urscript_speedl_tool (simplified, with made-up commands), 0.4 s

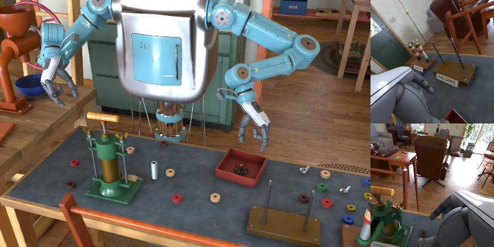R -375 505 1012, 50 85 -15, -49 13 -86, 27, tips 15 18 124, 15 76 126, 7 43 74. L 213 631 937, -11 98 -13, -74 0 67, 40, tips 15 -9 124, 15 -84 125, 7 -43 74. Base. Camera 788, 0 51 86, 100 0 0

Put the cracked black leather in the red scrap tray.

halt
